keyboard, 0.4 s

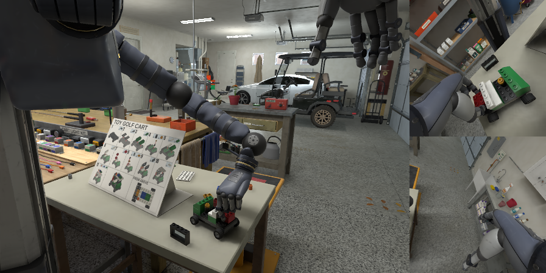R 217 -27 400, 0 100 0, 92 0 40, 96, tips 15 -12 123, 21 106 124, 4 106 125, -13 107 122, -28 104 102. L 71 397 626, 0 100 0, 67 0 74, 15, tips 14 -26 124, 15 -67 125, 7 -45 62, -10 -43 56, -22 -41 51. Base. Camera 458, 0 25 97, 100 -1 0

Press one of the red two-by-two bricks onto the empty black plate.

L> r1 x15
